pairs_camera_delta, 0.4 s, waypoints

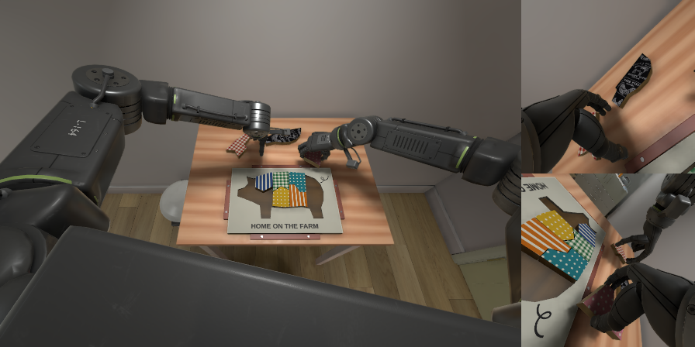R 172 -57 685, 5 34 94, -97 -22 13, 50, tips 13 7 104, 20 70 105, 6 70 105, -8 35 47, -18 35 43. L 3 -97 710, 0 63 78, 0 78 -63, 62, tips 13 -2 105, 20 -76 105, 5 -77 106, -8 -33 55, -18 -33 50. Base. Head 12 60. Camera 632, 0 -50 -87

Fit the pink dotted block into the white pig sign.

R: position x=-112 y=+49 z=-29 rotation rx=+0.0 ry=-3.7 rz=-6.0 grip=-15 thumb thumb_x=+1 thumb_y=+16 thumb_z=-2 index index_x=-1 index_y=-8 index_z=-1 middle middle_x=+0 middle_y=-8 middle_z=-2 ring ring_x=+0 ring_y=+0 ring_z=+0 little little_x=+1 little_y=-1 little_z=+1 | L: position x=-42 y=-35 z=+23 rotation rx=+4.6 ry=-18.1 rz=-28.3 grip=+1 thumb thumb_x=+0 thumb_y=+1 thumb_z=+0 index index_x=+0 index_y=+0 index_z=+0 middle middle_x=+0 middle_y=+0 middle_z=+0 ring ring_x=+0 ring_y=+0 ring_z=+0 little little_x=+0 little_y=+0 little_z=-1 | base forward=+0 left=+0 turn_left=+0.0
